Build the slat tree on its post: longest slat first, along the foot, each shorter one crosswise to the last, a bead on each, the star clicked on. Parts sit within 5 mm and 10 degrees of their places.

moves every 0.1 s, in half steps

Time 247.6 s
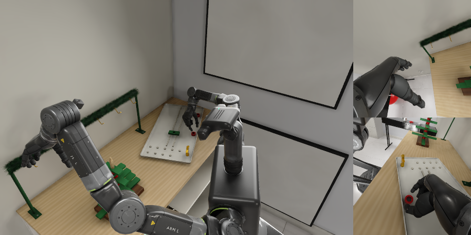C535 R524743564530591471431500428022t515521624i515573626m506543574r490540566l478539559e574688541 L401637386500600500598500479096t515512623i521394624m504394625r487393622l472396602e463649350

R490522481
R492532483
R497534492
R500530496
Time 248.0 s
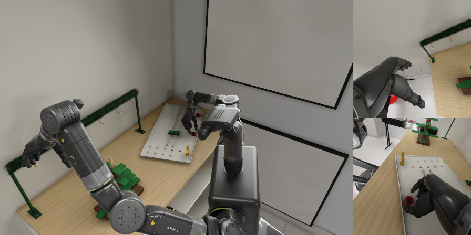C535 R522749561530591471431500428022t515521624i515573626m506543574r490540566l478539559e573689542 L401638386500600500598500479096t515512623i521394624m504394625r487393622l472396602e463649350

R502522498
R502510498
hold
R500498498
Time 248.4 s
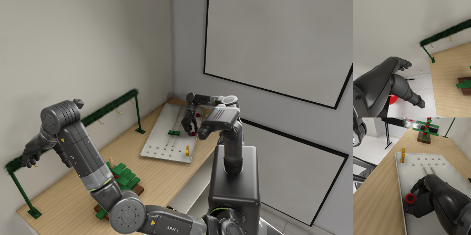C535 R523752561530591470431500428022t515521624i515573626m506543574r490540566l478539559e572689542 L401637387500600500598500479096t515512623i521394624m504394625r487393622l472396602e463649350

Rt500503500i500496500
Rt500505500i500494500
Ri500494500
Rt500504500i500494500
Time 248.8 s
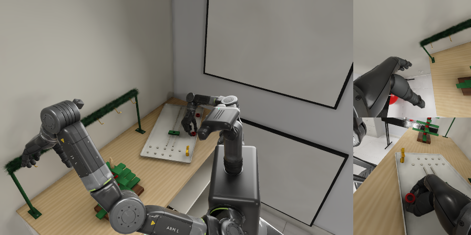C535 R522752561530591471431500428015t515525624i515568626m506543574r490540566l478539559e572690542 L401637387500600500598500479096t515512623i521394624m504394625r487393622l472396602e463649350

Rt500504500i500494500
Rt500501500i500497499
Rt501505499i501494498m500500499
Rt501509498i502490497m500500497r500500497l501501498
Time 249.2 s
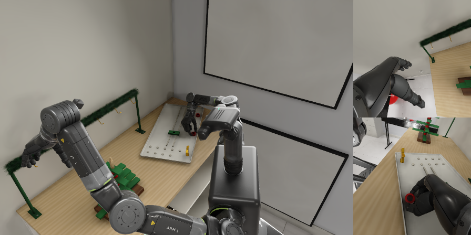C535 R522752561530591471431500428014t515525625i515566625m506543574r490540566l478539559e572690542 L401637386500600500598500479096t515512623i521394624m504394625r487393622l472396602e463649350

Rt501512497i502489497
Rm500500497r500500497l501501497
Rt500512497i501489497m500500497r500500497
Rm500500497l500500498
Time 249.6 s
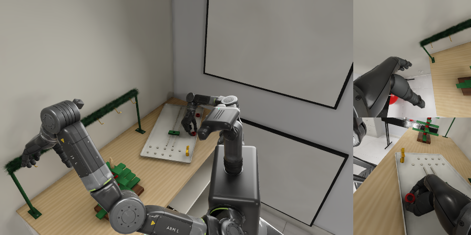C535 R522752561530591471431500428013t515526624i515565625m507543570r490540562l479540556e572690542 L401637387500600500598500479096t515512623i521394624m504394625r487393622l472396602e463649350

Rm500500497r500500497l500500498
hold
R502488498t501511497m500500497r500501497l500501498
R502470498
R497448490500502500500m500500497r500501498l500501498
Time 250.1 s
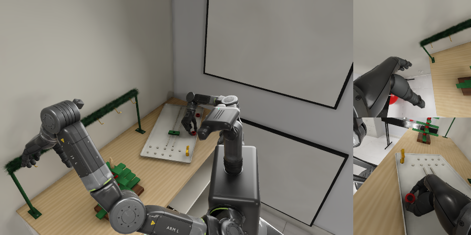C535 R522750561530591471431500428013t515526624i515565625m507543566r490541558l478541553e573689542 L401638387500600500598500479096t515512623i521394624m504394625r487393622l472396602e463649350

R486430477500506500500
R472422459500510500500e525476494
R455422442500514500500m500501499r500501499l500501498e527480492
R445428427500518500500
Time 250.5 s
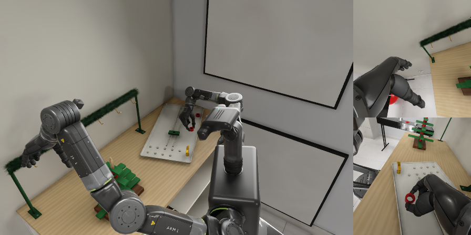C535 R517737555529591469427500432013t515526624i515565625m507544564r490541557l478541552e577684541 L401638386500600500598500479096t515512623i521394624m504394625r487393622l472396602e463649350

R439434420500522500500
R436442416498522500500m500501499r499501499
R434444415498522502500
R434448415500522502500
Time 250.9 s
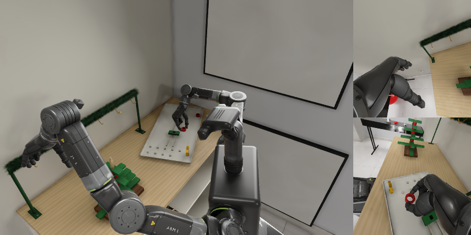C535 R505725539525590465418500443014t515526624i515565625m507545563r490543556l478542550e580682540 L401637386500600500598500479096t515512623i521394624m504394625r487393622l472396602e463649349

R436448414500522502500
R434448413498522500500
R434448413498522500500
R434450413500522500500
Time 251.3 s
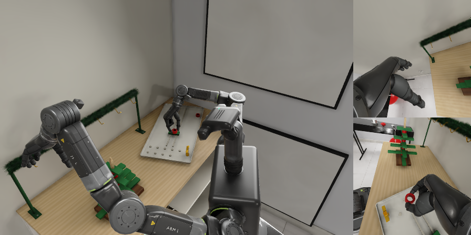C535 R491716523520590462411501455014t515526624i515565625m507545563r489543556l478542550e577684540 L401637386500600500598500479096t515512623i521394624m504394625r487393622l472396602e463649350

R434450413500522502500
R434450411500524502500
R434448411500524502500
R434448411500522500500
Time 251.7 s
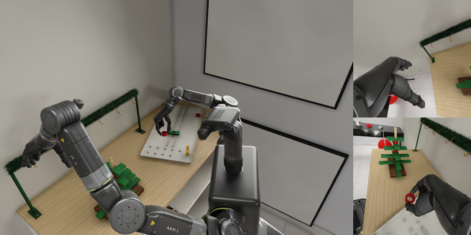C535 R478707506513591460405500469014t515526624i515565625m507545563r489543556l478542550e566691543 L401637387500600500598500479096t515512623i521394624m504394625r487393622l472396602e463649350

R434450413498522500500
R434450411498522500500
R436450412500522502500
R436450412500522502500
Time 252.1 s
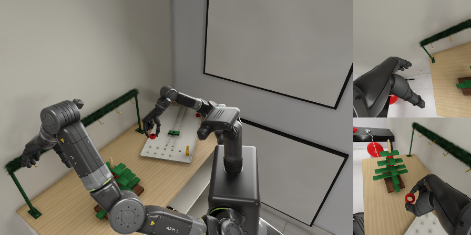C535 R465697490507590458401500483014t515526624i515565625m507545563r489543556l478542550e544698541 L401638387500600500598500479096t515512623i521394624m504394625r487393622l472396602e463649350

R436452412500522500500
R434452411500524500500
R434452411500524500500e392468456
R434452409500522502500e396460448
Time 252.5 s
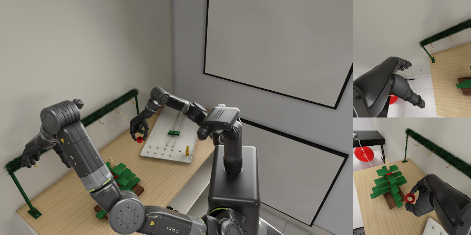C535 R451688473501590457400500498014t515526624i515565625m507545563r489543556l478542550e522694534 L401638386500600500598500479096t515512623i521394624m504394625r487393622l472396602e463649350

R436454408500522502500e403458443
R436458408500522502500e408458435
R437462406500522500500e412456428
R440470408500520500500e423458424
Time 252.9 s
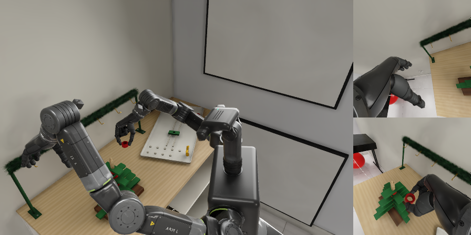C535 R438681456495590457401500513014t515526624i515565625m507545563r489543556l478542550e504686522 L401638386500600500598500479096t515512623i521394624m504394625r487393622l472396602e464649350

R446480411500518502500
R457490424500516502500
R469498441500512502500
R481500464500508502500
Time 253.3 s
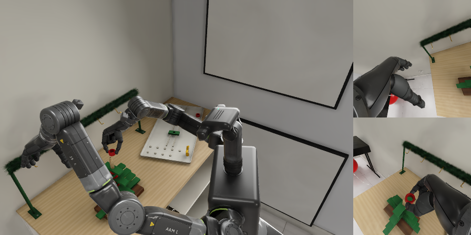C535 R429678441490590458403500523014t515526624i515565625m507545563r489543556l478542550e493680510 L401638386500600500598500479096t515512623i521394624m504394625r487393622l472396602e463649349

R494500483
hold
hold
hold
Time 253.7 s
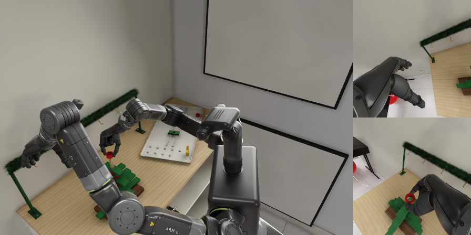C535 R427679438489590458403499524014t515526624i515565625m507545563r489543556l478542550e492680508 L401637386500600500598500479096t515512623i521394624m504394625r487393622l472396602e463649349

hold
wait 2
R504498502
hold
Rt502512497
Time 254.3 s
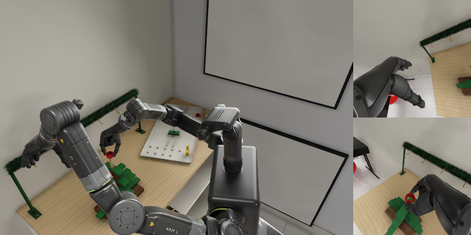C535 R427679439489590458403499524014t515526624i515565625m507545563r489543556l478542550e492680508 L401638386500600500598500479096t515512623i521394624m504394625r487393622l472396602e463649349

hold
hold
R502500498
R500502498498500498500
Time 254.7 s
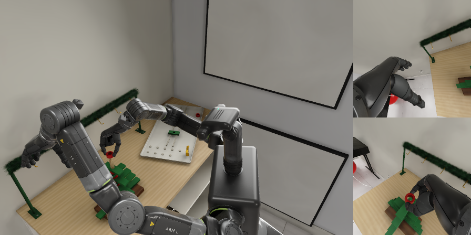C535 R427679439489590458403499524014t516526624i515565625m507545563r489543556l478542550e492680508 L401638386500600500598500479096t515512623i521394624m504394625r487393622l472396602e463649349

R500506498
R500508500
R502510500
R504512500
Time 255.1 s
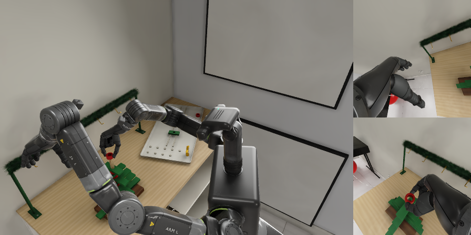C535 R427680439490590458403501524014t516526624i515565625m507545563r489543556l478542550e492682508 L401638386500600500598500479096t515512623i521394624m504394625r487393622l472396602e463649349

R504512500
R502510500
R502510500
R502510498
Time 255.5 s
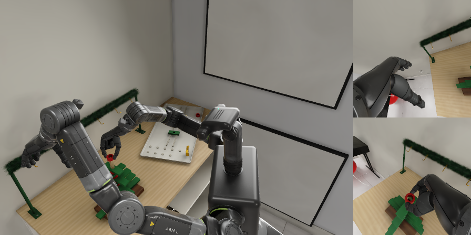C535 R427683439490590458403501524014t516526624i515565625m507545563r489543556l478542550e492683509 L401637386500600500598500479096t515512623i521394624m504394625r487393622l472396602e463649349

R502512498
R502510498
R502510500
hold
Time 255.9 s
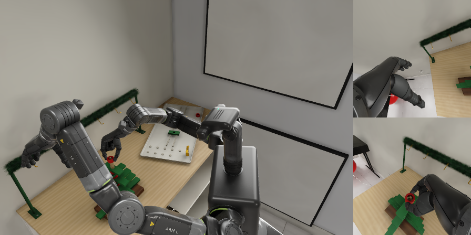C535 R427685439490590458403501524014t516526624i515565625m507545563r489543556l478542550e492685509 L401638386500600500598500479096t515512623i521394624m504394625r487393622l472396602e463649349

hold
hold
R504514498t500512497
R502528500
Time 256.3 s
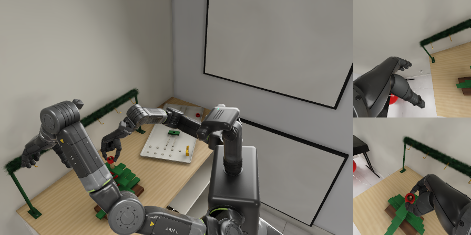C535 R427686439490590458403501524014t516526624i515565625m507545563r489543556l478542550e492685510 L401637386500600500598500479096t515512623i521394624m504394625r487393622l472396602e463649349

R502540500
R502538500
R504532500
R502520500t500509498i501492498
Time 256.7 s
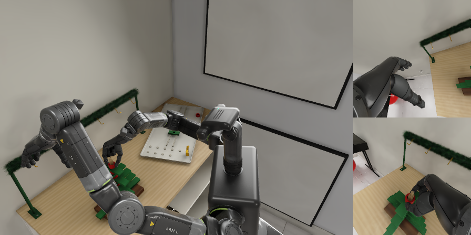C535 R427694439490590458403501524014t515526624i515565625m507545563r489543556l478542550e493690511 L401638386500600500598500479096t515512623i521394624m504394625r487393622l472396602e463649349

R502510500t500503499i500497499
R502502498t500499500i500501500
Rt500499500i500501500
Rt500498500i500502500
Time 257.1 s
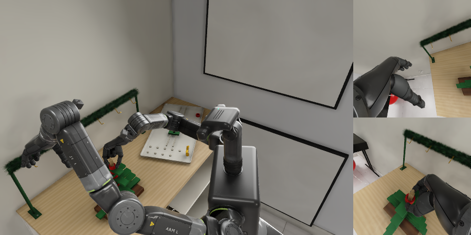C535 R427696439490590458403501524017t515524624i515568625m507545563r489543556l478542550e494691511 L401637386500600500598500479096t515512623i521394624m504394625r487393622l472396602e463649349

Rt500498500i500502500
Rt500496500i500504500
Rt500497500i500504500m500499503r500499502l500499502
Rm500498507r500499504l500499503
Rm500498507r501497505l501498506
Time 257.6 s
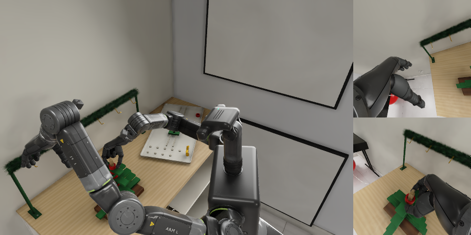C535 R427696439490590458403501524021t515521624i515572625m507543567r490542559l478541553e494691511 L401638386500600500598500479096t515512623i521394624m504394625r487393622l472396602e463649349

Rm500499507r500499506l501499503
Rm499500505r500500504l501498504
Rr500501503l501499503
Rr500500502
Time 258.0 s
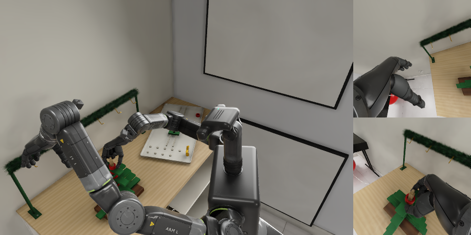C535 R427696439490590458403501524022t515521624i515573625m506543573r490541564l479539558e494691511 L401638386500600500598500479096t515512623i521394624m504394625r487393622l472396602e463649349

Rm500501501r500500502l500500502
hold
R503490506r500500501e503490506
R508478519
R516466542500504500500
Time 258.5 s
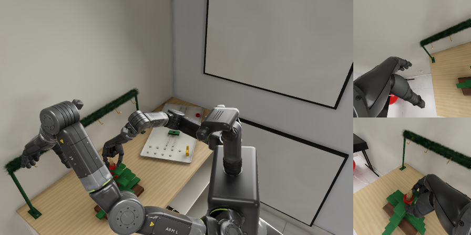C535 R428693441490590458403501524022t515521624i515573625m506544574r490541566l478539559e494690512 L401638386500600500598500479096t515512623i521394624m504394625r487393622l472396602e463649350

R526462565500510502500
R538476586500518500500
R549496601500528500500
R558518608502534498500
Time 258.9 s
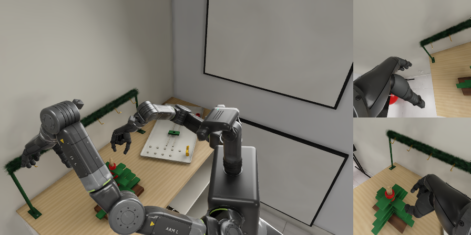C535 R435690458484590460407500538022t515521624i515573625m506544574r490541566l478539559e503689521 L401637386500600500598500479096t515512623i521394624m504394625r487393622l472396602e464649350

R562530608502538500500e584516566
R561536604500540500500e589514561
R561540602500540500500
R561542600500540498500
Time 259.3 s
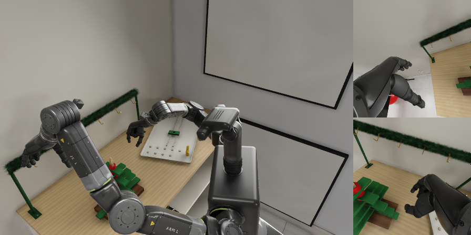C535 R446698478473590465421500561022t515521624i515573625m506544574r490541566l478539559e520692533 L401637386500600500598500479096t515512623i521394624m504394625r487393622l472396602e464649350

R561542600502542498500
R561544600502542498500
R559544598502542498500
R559544598500540498500
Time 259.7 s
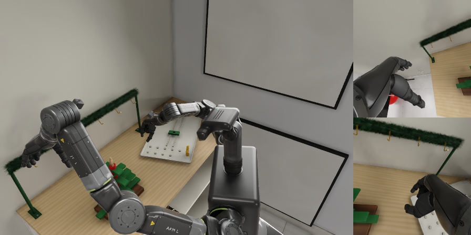C535 R457707498466590474441500580022t515521624i515573625m506544574r490541566l478539559e539694541 L401637387500600500598500479096t515512623i521394624m504394625r487393622l472396602e464649350

R561544598500542500500
R561544600500542500500
R559544598502542500500
R559544598502540498500
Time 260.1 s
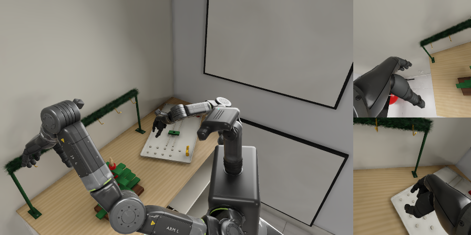C535 R469716518460590485465500594022t515521624i515573625m506544574r490541566l478539559e560693543 L401637387500600500598500479096t515512623i521394624m504394625r487393622l472396602e464649350

R559544598500540498500
R559544600500542498500
R559546598500542500500
R559548596502542500500
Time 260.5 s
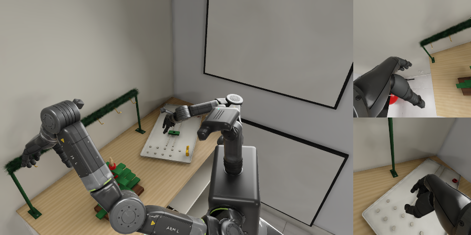C535 R480725538457590496492501600022t515521624i515573625m506544574r490541566l478539559e575687541 L401637387500600500598500479096t515512623i521394624m504394625r487393622l472396602e464649350

R557552596502542500500
R552554589500538500500e531490491
R547560577500534498500e521494494
R537554558500526500500e510500497
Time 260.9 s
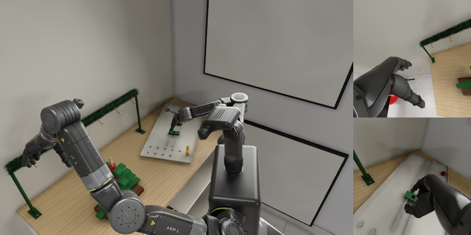C535 R489736555458591506516500599022t515521624i515573625m506544574r490541566l478539559e583684539 L401637387500600500598500479096t515512623i521394624m504394625r487393622l472396602e464648350

R527550539500518498500e504498498
R512528523502510500500
R507516509
hold
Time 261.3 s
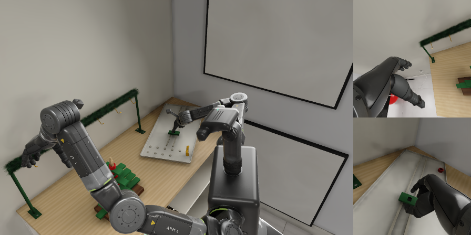C535 R492742560459591509522500597022t515521624i515573625m506544574r490541566l478539559e583683539 L401637387500600500598500479096t515512623i521394624m504394625r487393622l472396602e464649350

hold
hold
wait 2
R500496496
R499496494
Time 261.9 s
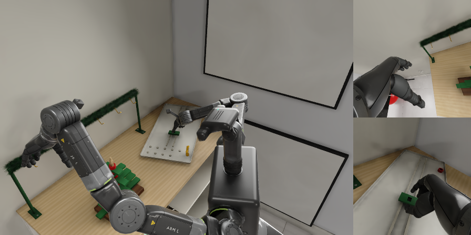C535 R492742560459591509522500597022t515521624i515573625m506544574r490541566l478539559e583683539 L401638387500600500598500479096t515512623i521394624m504394625r487393622l472396602e464649350

hold
hold
hold
R503508508
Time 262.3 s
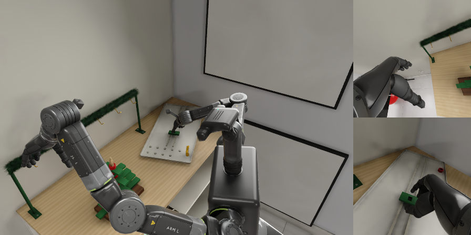C535 R491742560459591509522500598022t515521624i515573625m506544574r490541566l478539559e583684539 L401638386500600500598500479096t515512623i521394624m504394625r487393622l472396602e464649350

R506520519
R506532517
R503536506
R500532498
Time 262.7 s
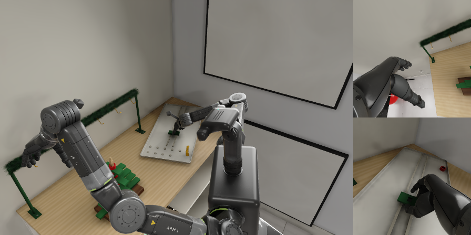C535 R492749562459591509522500598022t515521624i515573625m506544574r490541566l478539559e582684539 L401637387500600500598500479096t515512623i521394624m504394625r487393622l472396602e464649350

R500522496
hold
R502502498
hold
Rt500504500i500495500
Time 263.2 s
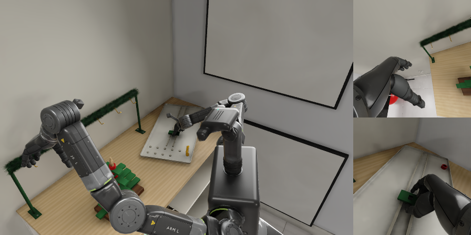C535 R492751562459591509522500598022t515521624i515573625m506544574r490541566l478539559e581684539 L401637386500600500598500479096t515512623i521394624m504394625r487393622l472396602e464649350

hold
Ri500495500
Rt500503500i500495500
Rt500503500i500495500
